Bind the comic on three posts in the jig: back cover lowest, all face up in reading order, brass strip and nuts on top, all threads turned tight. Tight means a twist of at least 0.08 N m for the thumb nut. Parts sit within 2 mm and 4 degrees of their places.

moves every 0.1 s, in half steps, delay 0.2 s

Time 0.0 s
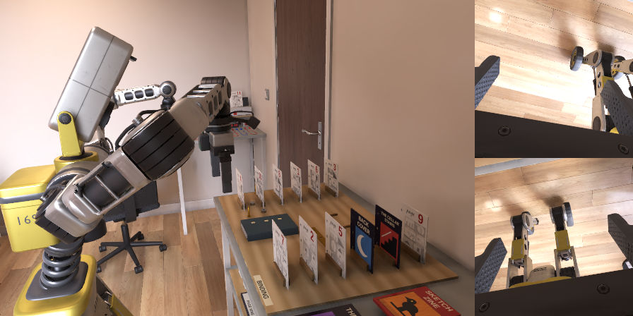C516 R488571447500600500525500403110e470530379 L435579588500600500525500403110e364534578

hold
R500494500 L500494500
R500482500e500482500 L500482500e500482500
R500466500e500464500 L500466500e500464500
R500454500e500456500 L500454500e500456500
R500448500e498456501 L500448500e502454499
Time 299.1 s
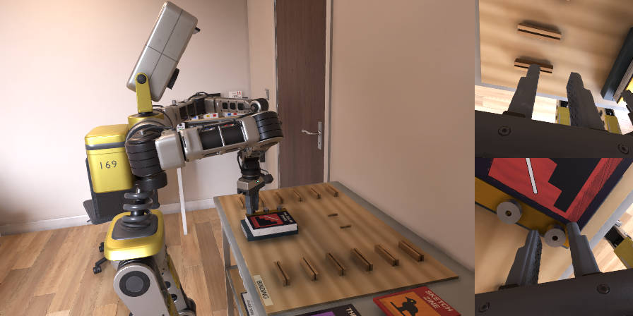C516 R509632536500600500451500413029e517545472 L521600587500600500518500402031e459545625

R500502500498390501500
R500500500500390500500
R500500500500390500500
R500500500500390500500e500502500
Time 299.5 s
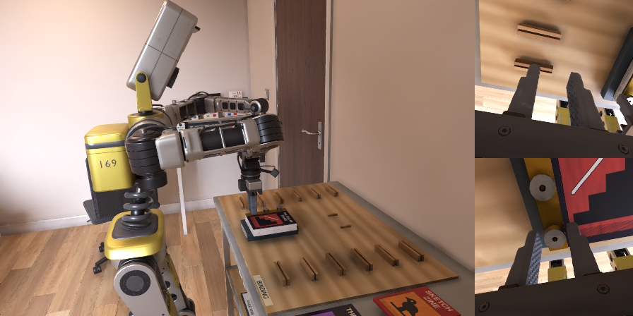C516 R509632536500600500531500405029e517547471 L521600587500600500518500402031e459544625

R500500500500398500500
R500500500500436500500
R500500500500478500500
hold
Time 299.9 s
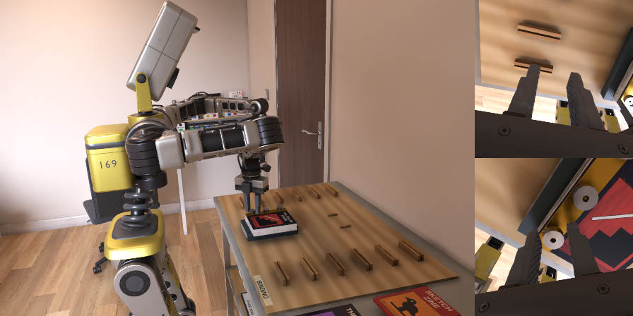C516 R509632536500600500593500462029e518548471 L521600587500600500518500402031e459545625

R500500500500500500500
hold
R500500500500508500487
R500500500500546500500
R500500500500588500500
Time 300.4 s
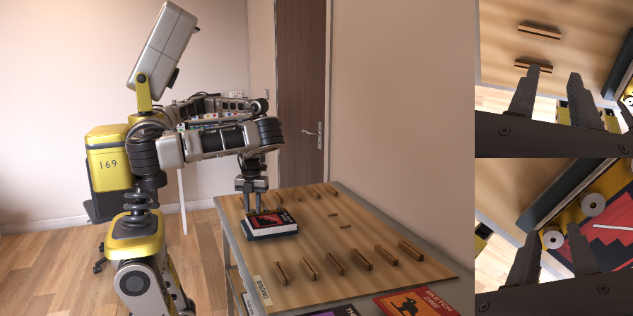C516 R509632536500600500594500465028e518548471 L521600587500600500518500402031e459545625

R498500501500608500500e498488504
R498500501500610500500
R498500501500610500500
R498500501501610502500
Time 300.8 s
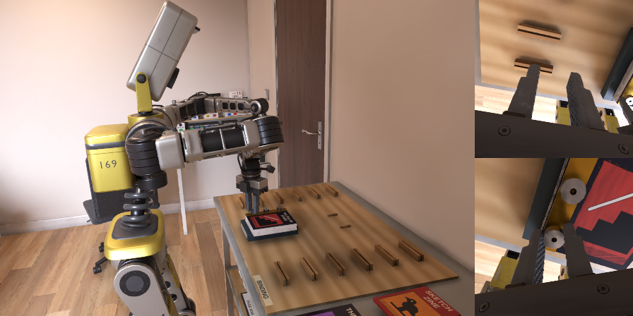C516 R509632536500600500562500422021e517547471 L521600587500600500518500402031e459545625

R498500501503610501500
R501500502502610499500
R501500502500610500500e498490504
R501500502501612502500
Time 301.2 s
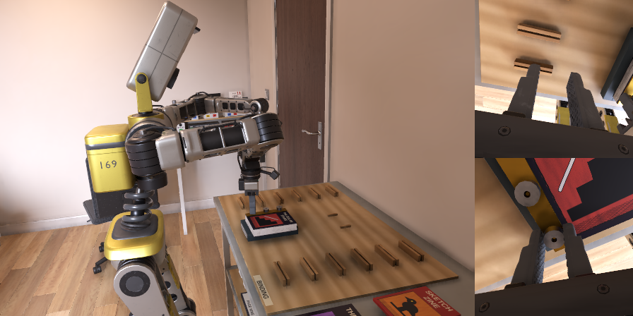C516 R509632536500600500484500401021e517546472 L521600587500600500518500402031e459545625

R501500502502612499500
R501500502502610499500
R501500502502610499500e496484508
R501500502502610499500
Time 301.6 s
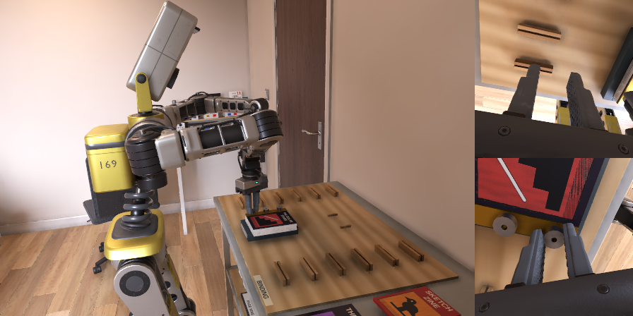C516 R509632536499600500416499446021e517544473 L521600587500600500518500402031e459545625

R501500502499610498500
R501500502500610500500
R501500502500610500500
R501500502500610500500
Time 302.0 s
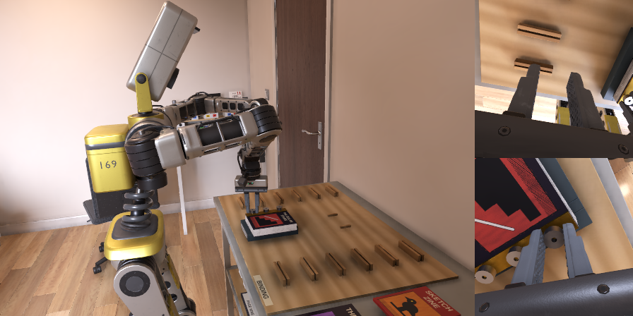C516 R509632536500600500407500536021e516541474 L521600587500600500518500402031e459545625

R501500502499610498500
R501500502499610498500
R501500502502612499500e491476511
R502500499502604499500
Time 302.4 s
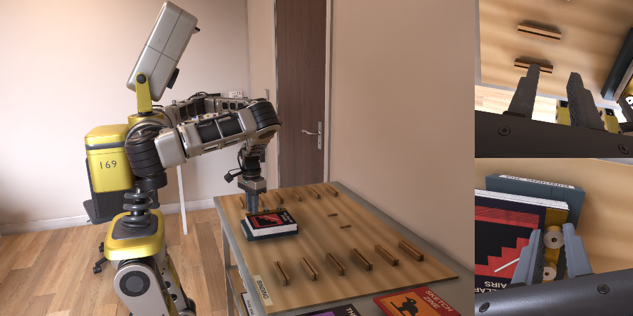C516 R509632536500600499464501593021e515538476 L521600587500600500518500402031e459545625

R501500502500564500500
R501500502500514500510
R501500502502458499508
R500500500500412500500
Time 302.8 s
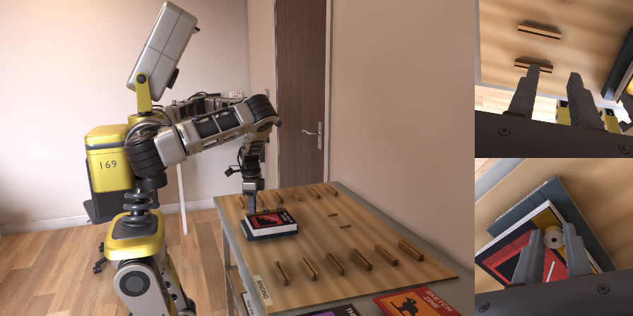C516 R509632536500600499522501598021e513535478 L521600587500600500518500402031e459545625

R499500498500392500500
R500500500500390500500
R500502500500390500500
R502502499500390500500
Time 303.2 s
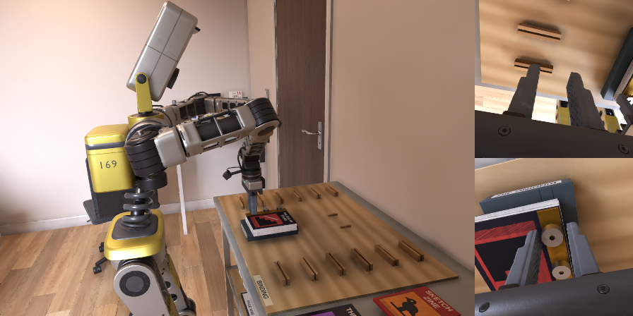C516 R509632536500600500469500595029e515538476 L521600587500600500518500402031e459545625

R499500498500390500500
R500500500500390500500
R500500500500390500500
R500500500500390500500e502506496
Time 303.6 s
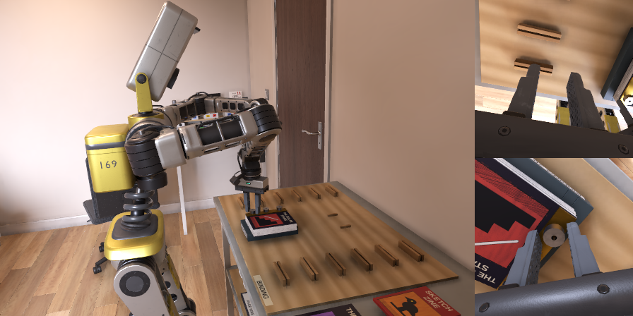C516 R509632536500600500409500541029e516541474 L521600587500600500518500402031e459545625

R500500500500390500500
R500500500500388500500
R500500500500390500500
R500500500501390502500
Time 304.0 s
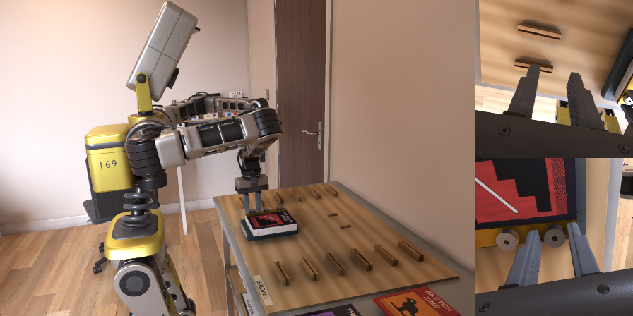C516 R509632536500600500408500460029e517543473 L521600587500600500518500402031e459545625

R500500500500390500500
R500500500500390500500
R498500501500390500500e500502500
R500500500500390500500
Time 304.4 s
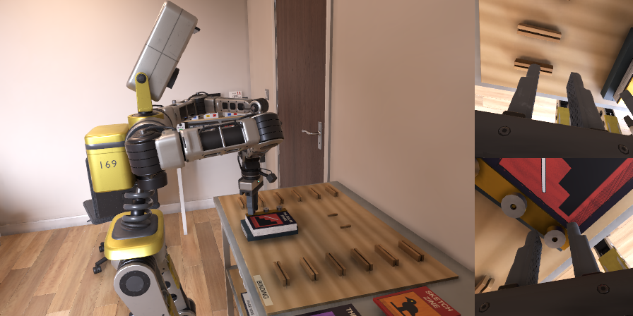C516 R509632536500600500469500405029e517546472 L521600587500600500518500402031e459545625

R500500500500390500500
R500500500500390500500
R502500499500390500500
R500500500500396500500
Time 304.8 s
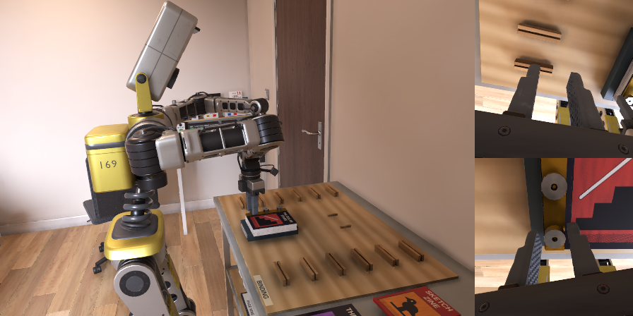C516 R509632536500600500558500419029e518547471 L521600587500600500518500402031e459545625

R500500500500436500500
R500500500499478498500
hold
R500500500500500500500
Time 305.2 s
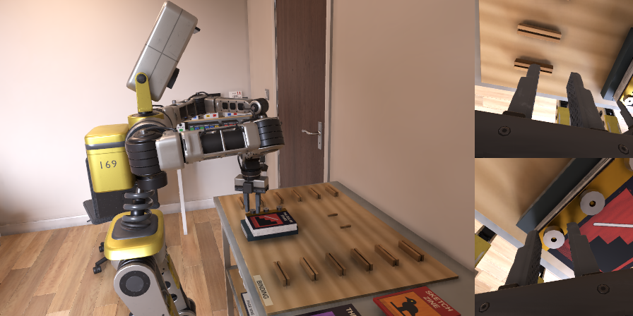C516 R509632536500600500593500464029e518549470 L521600587500600500518500402031e459545625

hold
hold
R500500500500546500487e498490504
R500500500500594500500
R500500500500610500500
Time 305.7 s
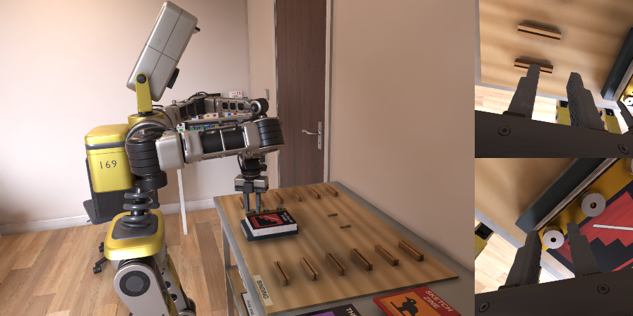C516 R509632536500600500588500453020e517548471 L521600587500600500518500402031e459545625

R500500500500610500500
R500500500500610500500
R498500501500610500500
R498500501500610500500
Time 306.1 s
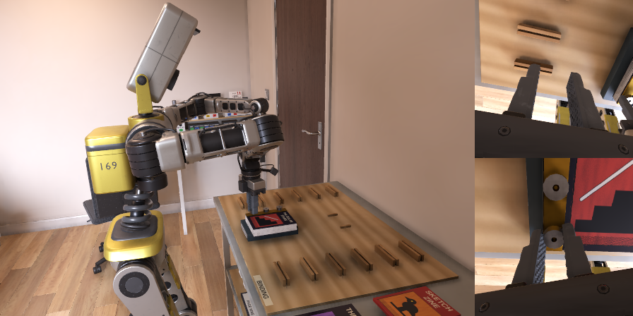C516 R509632536500600500525500403020e517547471 L521600587500600500518500402031e459545625

R499500503500610500500
R501500502503610501500e498486504
R501500502503610501500
R499500503502610499500
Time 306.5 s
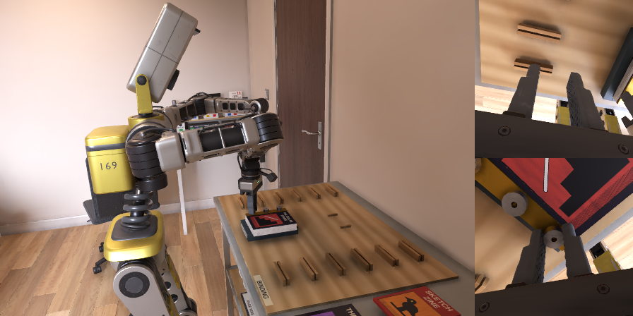C516 R509632536500600499445499416020e517545472 L521600587500600500518500402031e459545625

R499500503502612499500
R501500502502610499500
R501500502500610500500
R501500502500610500500
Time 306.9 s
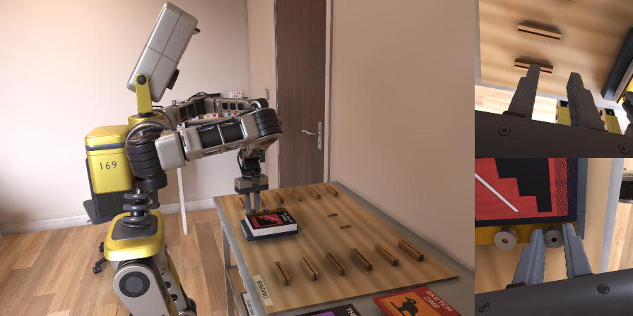C516 R509632536500600500401500484020e516543473 L521600587500600500518500402031e459545625

R501500502502610499500
R501500502502610499500
R501500502500610500500e494482512
R501500502499612498500
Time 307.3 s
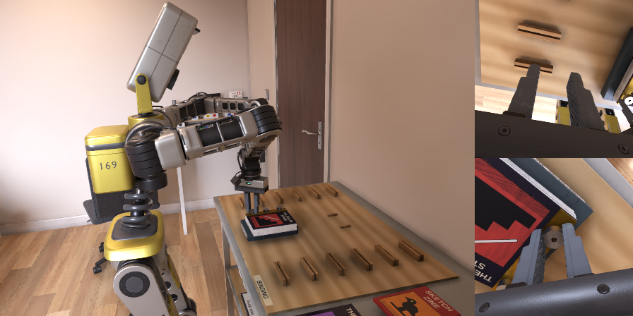C516 R509632536500600500416500554020e516541474 L521600587500600500518500402031e459545625

R501500502499612498500
R503500501502610499500
R503500501502602499500
R500500500500564500500
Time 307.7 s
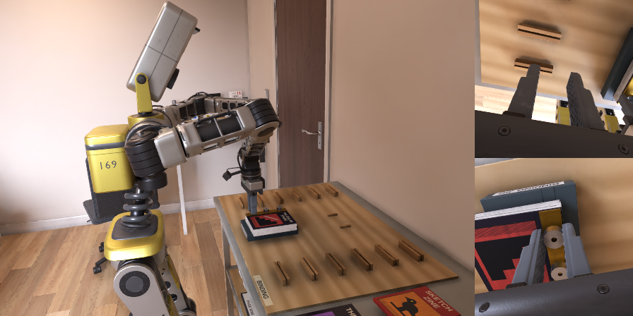C516 R509632536500600500495500600020e514537477 L521600587500600500518500402031e459545625

R500500500500516500510
R500500500500458500509
R500500500500412500500
R500500500500392500500
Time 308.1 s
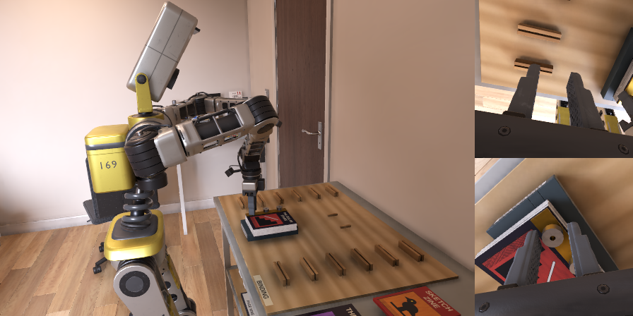C516 R509632536500600500517500599030e514536477 L521600587500600500518500402031e459545625

R500500500500390500500
R500502500500390500500
R500500500500390500500
R500500500500390500500e503504493
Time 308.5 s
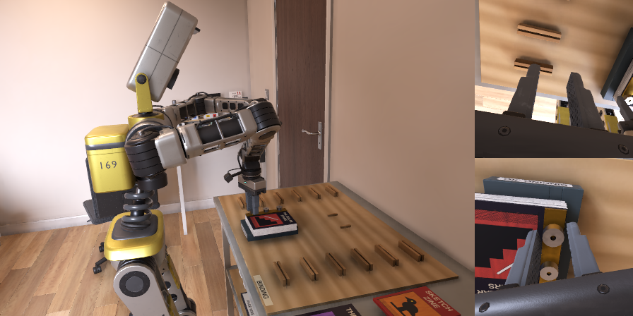C516 R509632536500600500441500581029e515540475 L521600587500600500518500402031e459545625

R500500500500390500500
R500500500500388500500
R500500500501390502500
R500500500500390500500
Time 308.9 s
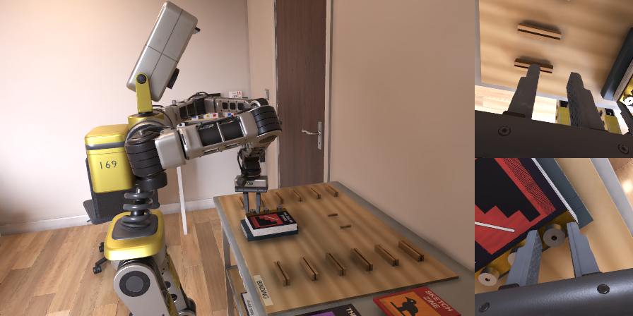C516 R509632536500600500400500500029e516543474 L521600587500600500518500402031e459545625

R500500500500390500500
R500500500500390500500
R500500500500390500500e501502497
R500500500500390500500
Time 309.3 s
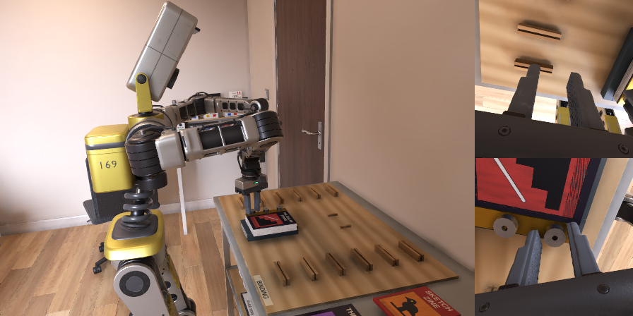C516 R509632536500600500425500433029e517545473 L521600587500600500518500402031e459545625

R500500500500390500500
R500500500500390500500
R500500500500390500500
R500502500500390500500
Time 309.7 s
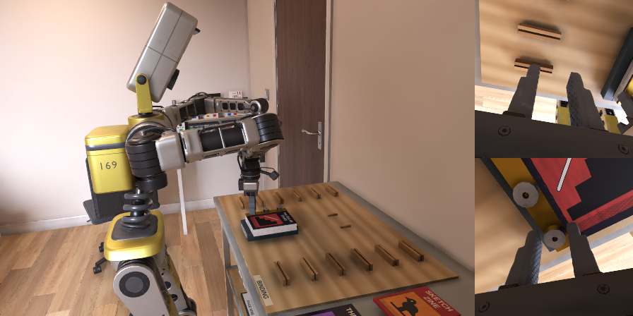C516 R509632536500600500510500400029e517547472 L521600587500600500518500402031e459545625

R500500500500388500500e500500500
R500500500500388500500
R500500500500398500500
R500500500498436501500
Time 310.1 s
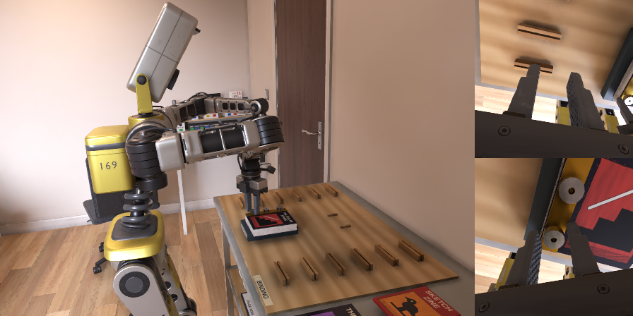C516 R509632536500600500581500441029e517547471 L521600587500600500518500402031e459545625

hold
hold
hold
R500500500500546500487
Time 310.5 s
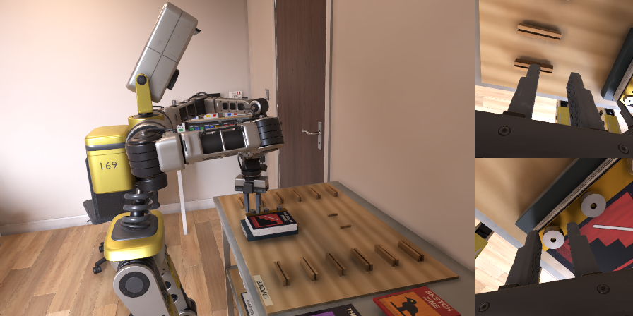C516 R509632536500600500594500466029e518548471 L521600587500600500518500402031e459545625

R500500500500592500500
R500500500500610500500
R500500500500610500500
R500500500500610500500e498486504
